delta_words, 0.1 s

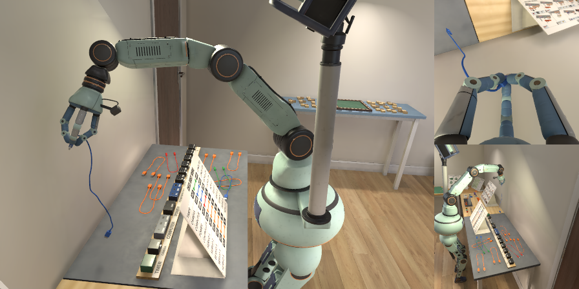R -384 370 820, -29 84 -46, -61 -53 -59, 6, tips 0 -12 146, 8 5 144, -11 6 145. Base. Camera 843, 2 41 91, 100 -4 0

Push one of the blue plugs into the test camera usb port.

R right 13 down 22 near 6 tipright 2 close 6t499504498i499500500m503496498 B500500500
